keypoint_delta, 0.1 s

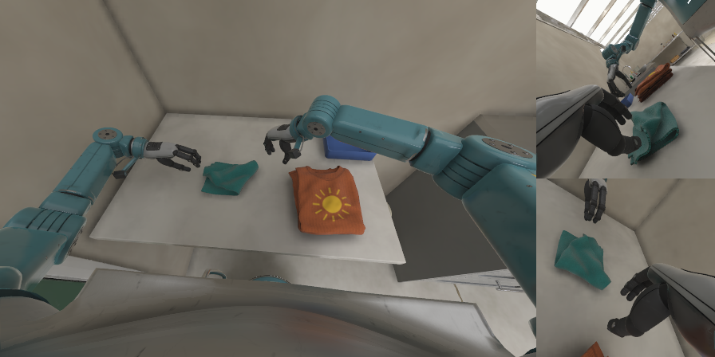R 31 444 389, 0 100 -1, -72 0 70, 47, tips 15 16 125, 21 77 126, 4 77 126. L -257 477 370, 55 83 4, -83 55 -5, 34, tips 15 -23 124, 21 -71 125, 4 -72 126. Base. Head 5 56. Camera 1401, 0 83 56, 100 0 0

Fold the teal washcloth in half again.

R464511513502499496507501500t500500500i500500500m500500500 L499496498494504498502500497t500500500i500500500m500500500 E500500
